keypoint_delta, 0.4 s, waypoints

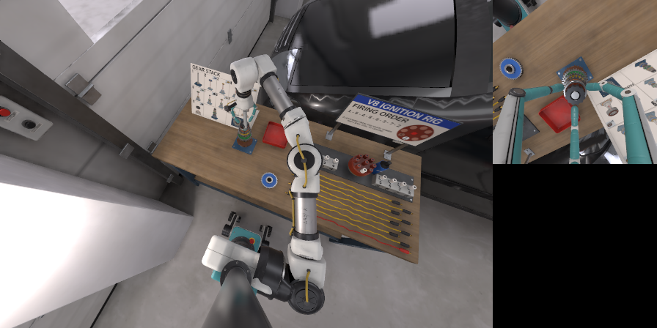R -11 700 488, 0 100 0, -11 0 99, 51, tips 0 -31 199, 28 16 200, -28 16 199. Camera 925, 0 93 36, 100 0 0

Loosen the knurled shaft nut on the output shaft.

R500500501462500500538500497t500499500i501501500m499501500
